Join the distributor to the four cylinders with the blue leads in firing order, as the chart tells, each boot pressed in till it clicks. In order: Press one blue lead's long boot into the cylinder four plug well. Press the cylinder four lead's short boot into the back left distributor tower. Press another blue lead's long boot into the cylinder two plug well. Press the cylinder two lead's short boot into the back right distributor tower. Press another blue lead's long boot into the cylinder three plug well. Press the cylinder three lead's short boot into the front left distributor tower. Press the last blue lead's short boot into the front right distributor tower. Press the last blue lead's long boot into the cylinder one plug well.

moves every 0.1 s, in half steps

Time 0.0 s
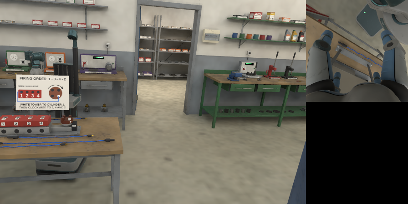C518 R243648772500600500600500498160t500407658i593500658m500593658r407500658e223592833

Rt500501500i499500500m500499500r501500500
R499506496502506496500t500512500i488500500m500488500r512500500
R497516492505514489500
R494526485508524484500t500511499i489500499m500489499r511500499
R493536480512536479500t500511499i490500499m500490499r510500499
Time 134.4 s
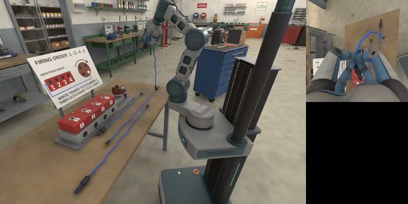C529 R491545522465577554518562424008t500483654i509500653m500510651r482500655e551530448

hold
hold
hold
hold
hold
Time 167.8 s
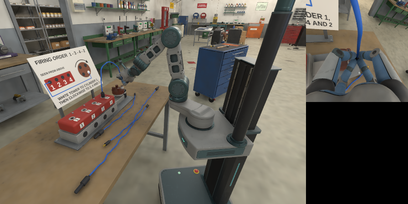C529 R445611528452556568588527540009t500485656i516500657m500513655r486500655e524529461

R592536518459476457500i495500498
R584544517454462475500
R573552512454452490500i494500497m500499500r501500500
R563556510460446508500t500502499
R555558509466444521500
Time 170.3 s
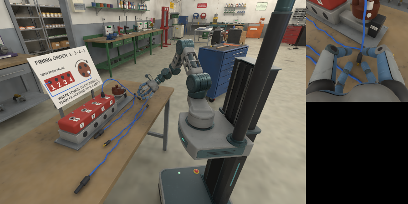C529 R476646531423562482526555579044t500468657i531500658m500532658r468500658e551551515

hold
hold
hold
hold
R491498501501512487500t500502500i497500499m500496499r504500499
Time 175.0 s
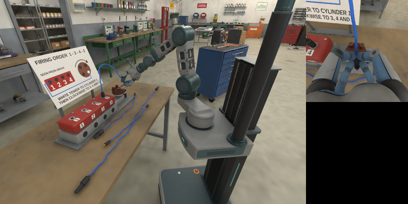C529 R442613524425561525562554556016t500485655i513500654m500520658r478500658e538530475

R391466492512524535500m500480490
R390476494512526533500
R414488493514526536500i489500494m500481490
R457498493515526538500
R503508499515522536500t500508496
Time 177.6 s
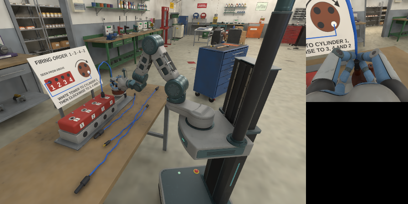C529 R424616524418514555546573550016t500485655i511500654m500520658r478500658e498540471

Rr519500491
hold
hold
R502508501
R502516501
R500520500
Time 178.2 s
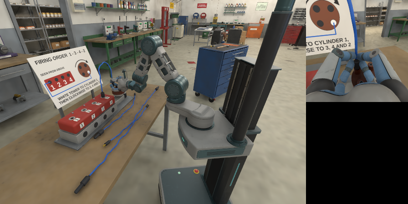C529 R424617524418514555546573550016t500485656i511500654m500520658r478500658e497541472

R500522500
R500532500i491500495m500482491
R500538500e485518516
R502538501
R502534501t500508496
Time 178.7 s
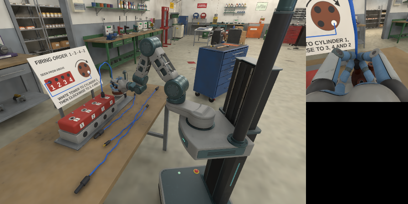C529 R424618524417510555544573552016t500485656i512500654m500520657r479500658e495543474

R502524501
R502514501
R502504501
R502498501
R500496500
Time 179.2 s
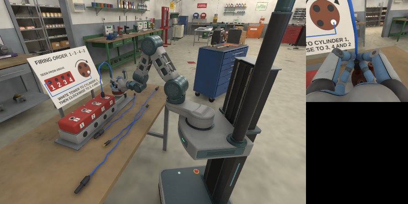C529 R424618524418514555546573550016t500485656i512500654m500520658r478500658e497541472

R500496500
Rr518500491
R500496500
Rm500482491
Rt500507497i491500496
hold
R500498500t500504498i495500497m500486493r515500493
R500504500t500491500i509500501m500500497r501500497
Rt500477501i525500503m500516499r485500499
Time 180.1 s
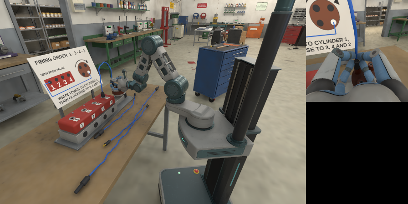C529 R424617524418514555546573550020t500483656i514500654m500521658r478500658e498541472

Rt500474501i529500503m500522499r479500499
R502502501499500497500t500480501i524500502m500522500r478500500
R503498503498500495500t500491500i512500500m500518500r489500500
R506494507497496492500t500498500m500514500
R512490507494494489500i501500500m500512501
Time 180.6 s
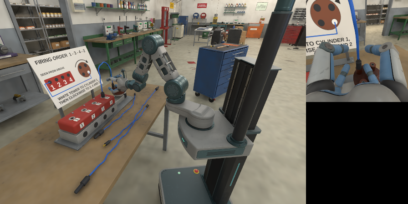C529 R423617523418517554547573549067t500456657i543500657m500542656r456500657e500539471

R519482506492490484500
R526476500489486478500
R534474490488482471500r501500500
R539472473483478467500m500498500
R544472455498466469500m500494500
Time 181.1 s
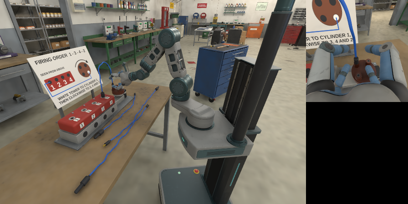C529 R430612521418539542556568547074t500457657i543500657m500550657r457500657e524531471

R548478446521448476500m500493500
R541490437540432482500
R528498425551424486500
R513504410555420488500
R502510399556420490500
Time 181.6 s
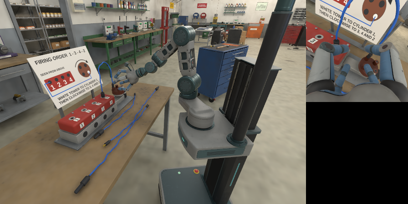C529 R438609502411545509526534590067t500457657i543500657m500544657r457500657e541530476

R496514393557422493500
R494516387559422494500
R492518380558422495500
R493516374557422497500e484506491
R492518370556424501500
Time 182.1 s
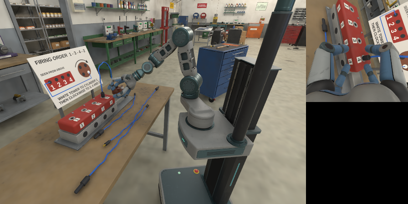C529 R437613472420554475460483590067t500457657i543500657m500543657r457500657e539531476

R494518366555424503500
R491518363552422504500
R488518364551422508500
R489522362547422511500
R489522362547420512500
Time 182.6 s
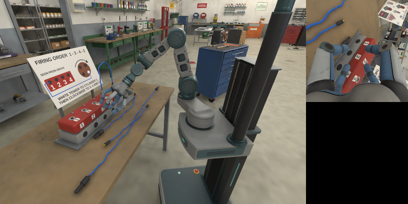C529 R435619435442567455419448527067t500457657i543500657m500543657r457500657e528532468

R488522364547420512500
R488520365544420514500
R489522368544420514500
R489522373544418514500
R489518377544418514500e432526427
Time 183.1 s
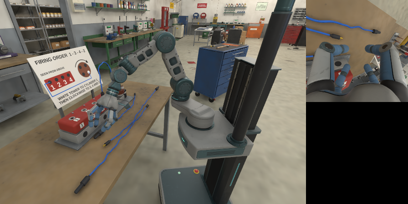C529 R433625400469582452437444446067t500457657i543500657m500543657r457500657e510535453

R489516383545418512500
R490516390544420509500
R490516392545420505500
R489518399547420502500
R492520404548422498500
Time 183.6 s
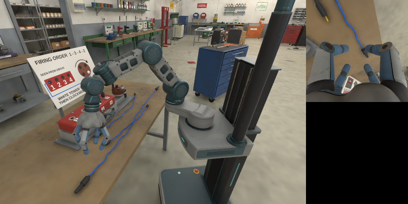C529 R431630372492596475500475403067t500457657i543500657m500543657r457500657e492544427

R493532415545432496500
R494548431536446497500
R496554455522464498500
R497552480511484500500
R498536495
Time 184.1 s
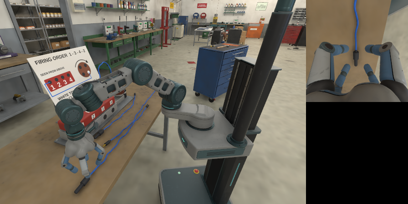C529 R431641357501600500542499409067t500457657i543500657m500543657r457500657e483556402

R497516501
R499504502
hold
R500500500
R500502500t500504500i495500500m500495500r504500500
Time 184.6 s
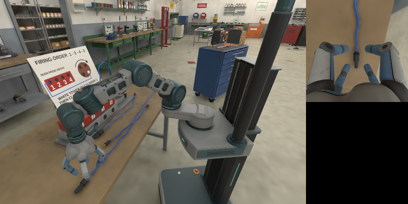C529 R430643357500600500541500409067t500457657i543500657m500543657r457500657e482557402

R499514502
R498526504500502500500t500504500r504500500
R498536504t500504500i495500500m500495500r504500500
R499540502499502502500t500504500r504500500
R499538502t500499500i499500500m500499500r500500501
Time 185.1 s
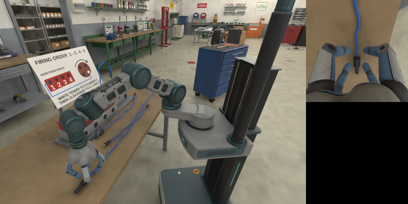C529 R430652358500600500540500408053t500464657i536500657m500536657r463500657e481559401

R500530500t500505499i491500498m500491498r509500498
R500522500t500502500i499500500m500499500r502500500
R500514500t500505499i492500498m500492498r508500498
Rt500499501i503500501m500503501r498500501
Rt500499501
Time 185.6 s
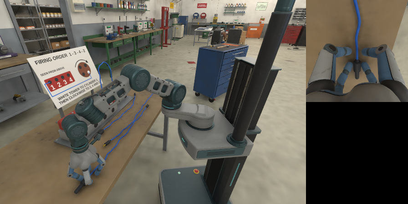C529 R430656358500600500540500408046t500466657i531500657m500532657r468500657e480561401

hold
hold
Rt500512500i489500500m500489500r511500500
hold
Rt500513500i488500500m500488500r512500500
Rt500501499i497500499m500498499r502500499
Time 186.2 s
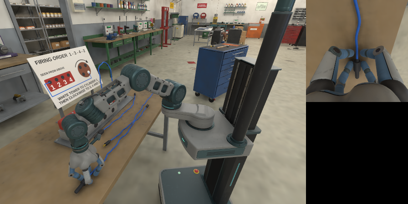C529 R430655358500600500540500408031t500477658i524500657m500527658r473500658e481561401

Rt500505496i492500495m500489494r511500494
Rt500513492i480500488m500475486r525500486
Rt500522487i468500478m500463476r537500476
Rt500519488i471500479m500461474r539500474
Rt500517490i474500482m500463476
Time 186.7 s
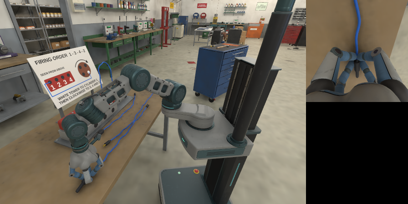C529 R430656358500600500540500408016t500486652i513500651m500521655r479500655e480561401

Rr535500477
hold
hold
hold
Rr535500476
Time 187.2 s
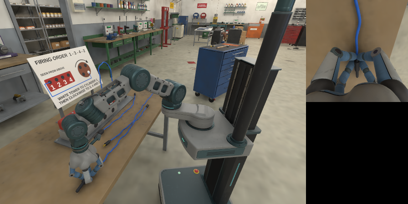C529 R430656358500600500540500408015t500486652i512500651m500520655r480500655e480561401

hold
hold
hold
hold
hold
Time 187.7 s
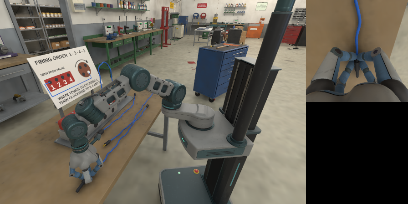C529 R430656358500600500540500408014t500486652i512500651m500520655r480500655e480561401

hold
R500482500501500498500e502500505
R499462502
R494442515
R489428528
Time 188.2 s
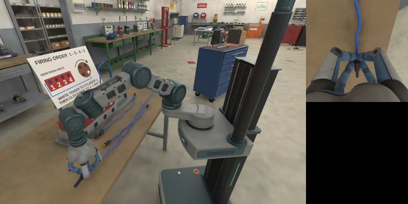C529 R429647360500600500540500408014t500486652i512500651m500520655r480500655e481559402

R479414547498498499500
R472406564497492503500
R468404578494478510500
R467408586492466520500
R471414588495458533500
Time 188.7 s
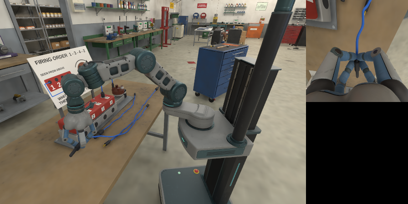C529 R421623378490599494556500417015t500486652i512500651m500520655r480500655e486548418

R477422588502454542500
R486436587514456546500
R495450591524462548500
R501462589534468548500i475500482
R503468583541472547500
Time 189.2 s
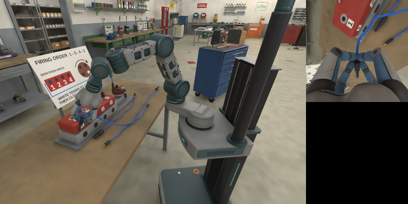C529 R417609401452588500573540445015t500486652i512500651m500520655r480500655e507536435

R502474574547476543500
R502476570553480541500
R502478564556482538500
R502480559557482534500e517504494
R502484555559484530500e510512485
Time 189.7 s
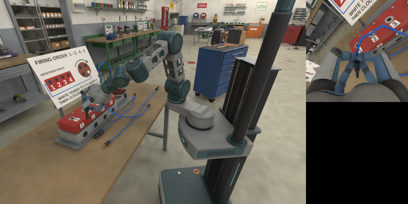C529 R417602419423560523559580488015t500486652i512500651m500520655r480500655e517533437

R502486555560486529500
R502486553562488527500
R500488548563488526500
R496488546565488522500
R489490549563490521500
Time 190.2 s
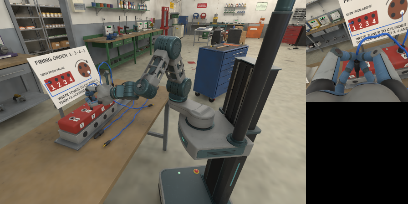C529 R416597432410524536538583541015t500486652i512500651m500520655r480500655e515537431

R459502553555492518500t500517490
R433516555544494514500
R426526545525498508500i475500482
R438528531
R460532514
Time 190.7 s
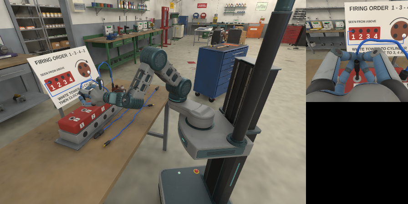C529 R401601443407506537530572563015t500486653i512500651m500520655r480500655e499548426

R480532507
R492522503
hold
hold
hold
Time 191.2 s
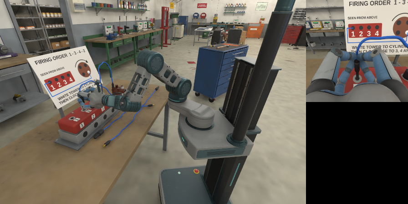C529 R399605444407506537529572562015t500486653i512500651m500520655r480500655e495551425

hold
hold
hold
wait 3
R501502498501498503500
R501504498
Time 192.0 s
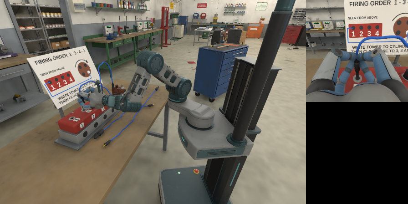C529 R399606443407505536528573563015t500486653i512500651m500520655r480500655e495552425

R500506500501500503500
R500508500499500502500
R500512500
R500512500m500465476e498512499
R500510500r536500475e500514500
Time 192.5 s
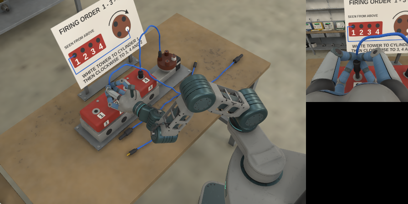C551 R453752471427504568549573548016t500486653i512500651m500521655r479500656e533699417

R500508500
R500506500
R500508500
hold
hold
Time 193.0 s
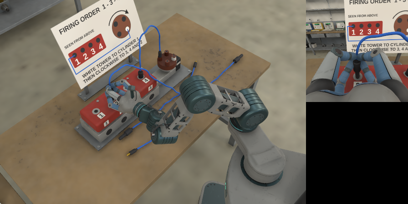C551 R453753471427504568549573548016t500486653i512500651m500521656r478500656e533700417

R500514502
R500520502r538500474
R500526500
R500532500
R500538502i475500482
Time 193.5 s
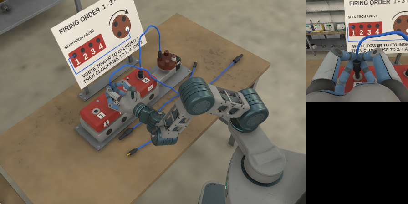C551 R453753471427502568547573549017t500486653i512500651m500522656r477500656e532701416

R498542502496500494500
R498544502488500484500
R500542502478500476500
R500544502474500470500
R498544502474500468500
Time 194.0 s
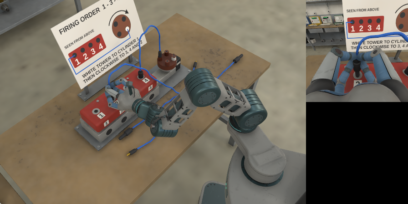C551 R452753472428516568555573541017t500486653i512500651m500522656r477500657e536694419

R496544504476500472500e504448512
R502546496480498476500m500463474e478448492
R508548490486500480500e478466484
R512548486
hold
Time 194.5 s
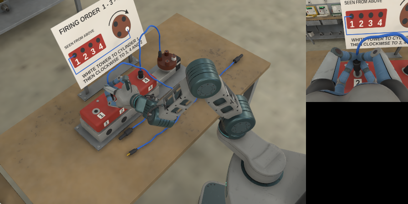C551 R452753472430527566560572535016t500486652i511500651m500522656r477500657e536684419

hold
hold
R508546490492498488500
R508534490496498492500
R508520490500500494500
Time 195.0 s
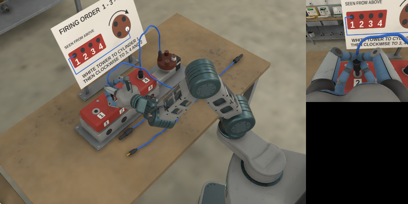C551 R452753472429525566559572537017t500486652i511500651m500522656r477500657e535684419

R506502492502504498500
R504490492504510502500
R502486494504520502500
R498490498506528502500
R496498500506534504500
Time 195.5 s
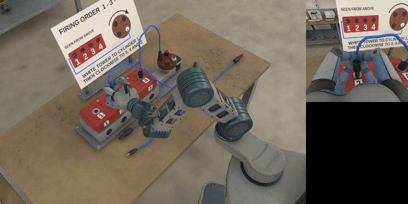C551 R452751471440520577563571531018t500486653i512500651m500523657r476500657e530686413

R496500500506536504500
R496500498506532504500
R498500498506528504500
R498500500504522502500r541500472
R498500500504514502500
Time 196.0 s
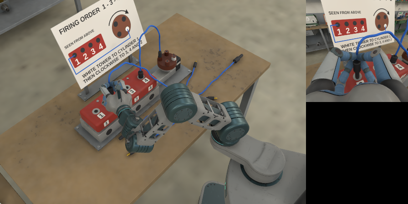C551 R452750471460515590567572517019t500486653i512500651m500524657r475500657e517695404

R500500498
R500502498500502500500m500460473
hold
hold
R500502500504500502500
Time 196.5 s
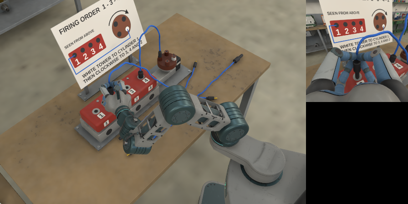C551 R452750471462514591567573517019t500486653i512500651m500524657r475500657e516696403

R498502500508498502500
R498504500510498502500
R498504502512498504500
R496502504512500504500e466516484
R500504502508500502500e456504472
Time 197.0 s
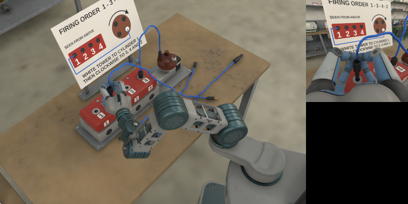C551 R451751472461505592564573524019t500486653i512500652m500524657r475500657e511700401

Re468496474
R504502496502498500500
hold
hold
hold
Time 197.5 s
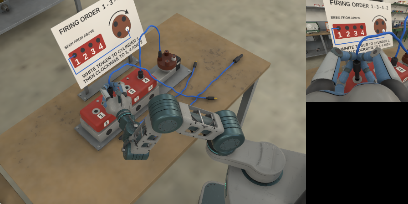C551 R452751472460503591564572526019t500486653i512500652m500524657r475500657e507700398

R500500496500502500500
R500502496
R500504496e490504490
R500506500e488504490
R500508500
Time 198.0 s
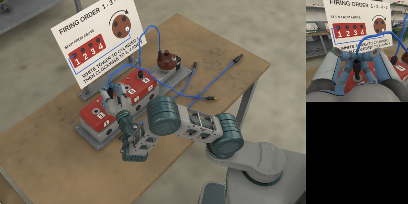C551 R452752471460503592564573525019t500486653i512500652m500524657r475500657e505700396

R500510500
R502510500
R500510500
hold
R500502500500500502500
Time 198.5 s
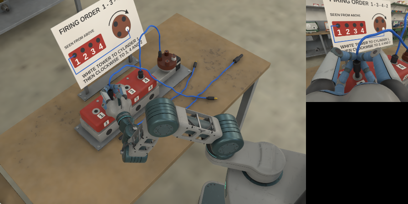C551 R452754471461503592564572525019t500486653i512500652m500524657r475500657e504702396

hold
hold
hold
R500508500
R500516500e486512492
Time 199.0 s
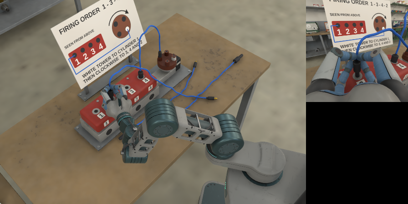C551 R452755471460503592564573525019t500486653i512500652m500524657r475500657e504703396

R500522500e482516490
R500520498498500500500e488510492
R500512498490500496500
R500504498482500492500
R500498498476500490500
